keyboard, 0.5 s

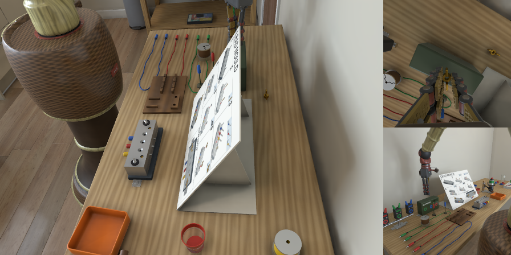R 99 518 902, 0 100 0, 41 0 -91, 14. Camera 672, -7 71 70, 99 10 0

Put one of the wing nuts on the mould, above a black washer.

> a117 r1 s55 q1 x7
